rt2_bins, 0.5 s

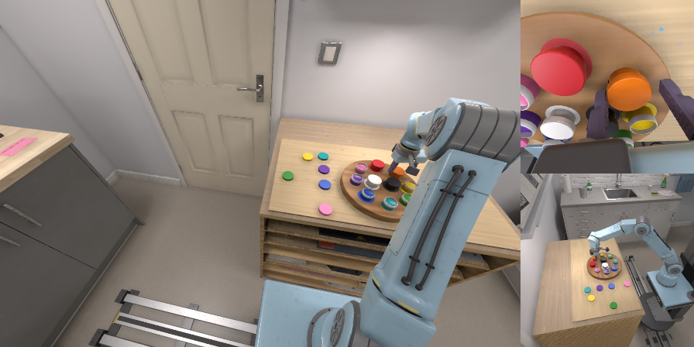R 605 -209 68, 0 0 -100, 16 -99 0, 57. Base. Camera 19 199 583, 67 12 -73, 18 -98 0

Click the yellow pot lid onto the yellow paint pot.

0 128 132 150 128 128 126 55 128 128 128
